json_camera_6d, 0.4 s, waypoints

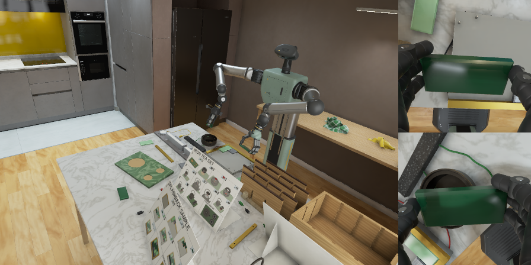R 88 -78 2126, -44 86 26, 16 -22 96, 98, tips 0 -61 145, 23 37 146, 0 55 146, -23 54 146. L 333 107 1748, -45 86 24, -62 -49 61, 98, tips 0 60 145, 23 -42 147, 0 -55 146, -23 -55 147. Base. Camera 1080, 7 -88 -47
{"right": {"position": [0.088, -0.078, 2.126], "rotation": [-0.883, -0.468, 0.037, 0.155, -0.217, 0.964], "gripper": 0.098, "thumb": [0.000, -0.061, 0.145], "index": [0.023, 0.037, 0.146], "middle": [0.000, 0.055, 0.146], "ring": [-0.023, 0.054, 0.146]}, "left": {"position": [0.333, 0.107, 1.748], "rotation": [-0.646, -0.127, -0.753, -0.618, -0.493, 0.613], "gripper": 0.098, "thumb": [0.000, 0.060, 0.145], "index": [0.023, -0.042, 0.147], "middle": [0.000, -0.055, 0.146], "ring": [-0.023, -0.055, 0.147]}, "base": [0.000, 0.000, 0.000]}

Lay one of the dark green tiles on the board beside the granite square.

{"right": {"position": [0.087, -0.079, 2.126], "rotation": [-0.883, -0.468, 0.037, 0.155, -0.217, 0.964], "gripper": 0.083, "thumb": [0.000, -0.039, 0.146], "index": [0.023, 0.037, 0.146], "middle": [0.000, 0.041, 0.146], "ring": [-0.023, 0.036, 0.146]}, "left": {"position": [0.284, 0.149, 1.842], "rotation": [-0.788, 0.140, -0.599, -0.592, -0.439, 0.676], "gripper": 0.083, "thumb": [0.000, 0.041, 0.146], "index": [0.023, -0.042, 0.147], "middle": [0.000, -0.039, 0.147], "ring": [-0.023, -0.038, 0.147]}, "base": [0.000, 0.000, 0.000]}
